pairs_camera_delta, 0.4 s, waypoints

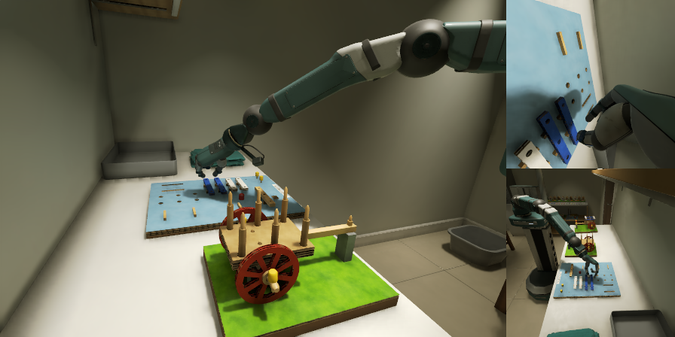R -132 16 759, -20 55 81, -95 11 -30, 10, tips 15 29 124, 15 65 125, 7 44 74. Base. Camera 326, 5 -95 -30

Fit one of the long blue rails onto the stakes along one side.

position x=-4 y=+35 z=+17 rotation rx=+0.8 ry=-0.1 rz=+0.4 grip=-1 thumb thumb_x=+0 thumb_y=+0 thumb_z=+0 index index_x=+0 index_y=+0 index_z=+0 middle middle_x=+0 middle_y=+0 middle_z=+0 | base forward=+0 left=+0 turn_left=+0.0
